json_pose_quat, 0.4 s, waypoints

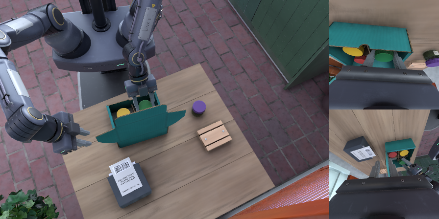R 597 -76 216, -3 47 -88, -100 -6 0, 25. L 453 132 68, 50 7 -86, -14 99 0, 51. Base. Camera 901 82 1073, -39 11 -92, 19 98 4
{"right": {"position": [0.597, -0.076, 0.216], "rotation": [0.166, -0.706, 0.665, 0.178], "gripper": 0.025}, "left": {"position": [0.453, 0.132, 0.068], "rotation": [0.262, -0.066, 0.963, 0.017], "gripper": 0.051}, "base": [0.000, 0.000, 0.000]}

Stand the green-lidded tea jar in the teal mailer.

{"right": {"position": [0.596, -0.076, 0.216]}, "left": {"position": [0.453, 0.131, 0.056], "gripper": 0.066}}
